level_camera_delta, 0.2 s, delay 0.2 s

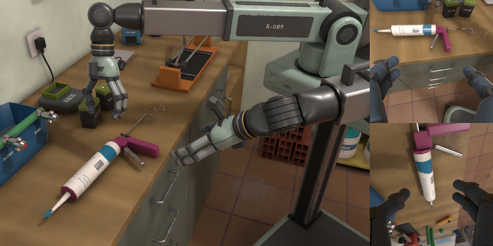R -212 534 802, -3 94 -34, 88 -14 -46, 69, tips 0 -44 146, 12 42 147, -12 42 147. L 22 523 655, -66 62 43, 53 -2 85, 103, tips 0 61 145, 12 -59 147, -12 -59 147. Camera 703, 0 58 81, 100 -1 0

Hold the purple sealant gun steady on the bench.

R466558464488490503501t500500500i500501500m500501500 L439549582488493482501t500500500i500500500m500500500
